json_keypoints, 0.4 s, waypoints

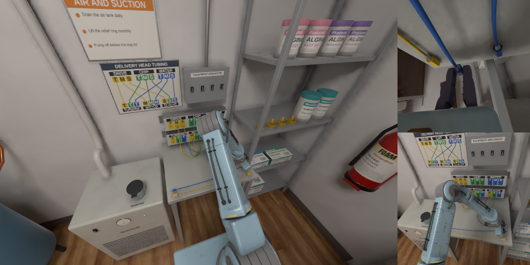R 495 -297 42, 2 -53 -85, 100 5 0, 13. Camera 24 160 735, 77 -23 -59, -29 -96 0
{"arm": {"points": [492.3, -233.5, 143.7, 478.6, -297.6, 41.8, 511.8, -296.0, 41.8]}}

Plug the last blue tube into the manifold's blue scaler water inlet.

{"arm": {"points": [550.4, -236.5, 180.5, 565.3, -290.0, 73.6, 583.7, -280.9, 73.6]}}
